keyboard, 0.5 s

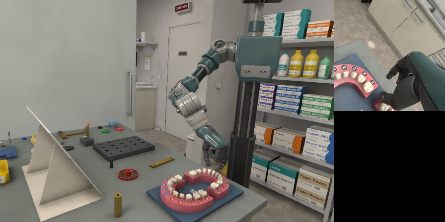R 178 324 673, 0 100 -1, 88 0 -48, 16, tips 15 25 124, 15 69 126, 6 45 70, -10 40 63, -22 39 58. Base. Camera 459, 1 21 98, 100 -4 0

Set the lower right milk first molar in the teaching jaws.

> a62 r42 s29 q14 x1 middle 0 0 3 little 0 -1 1
